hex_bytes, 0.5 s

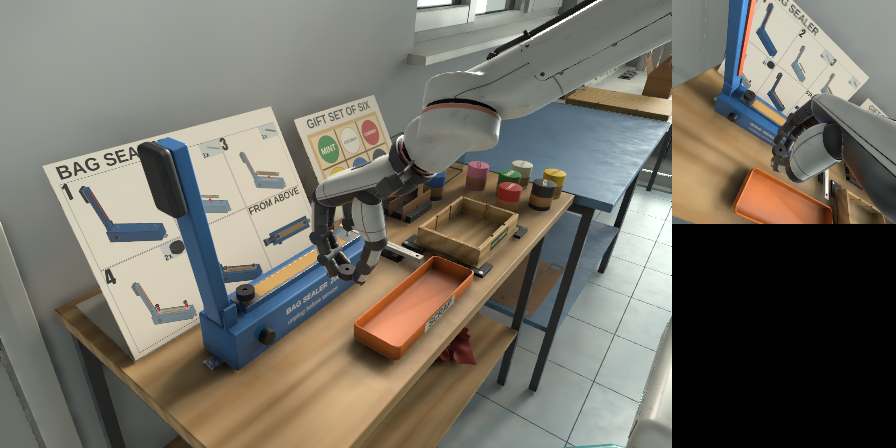R 25 405 597, -1 100 1, -77 -1 63, 18, tips 21 42 176, 33 82 178, 8 80 178, -14 60 80, -31 59 72. Camera 1222, 1 49 87, 100 -2 0

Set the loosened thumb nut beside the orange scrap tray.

B2F594A6B8008007FFFA4800800800800800800800800800800800800800800800
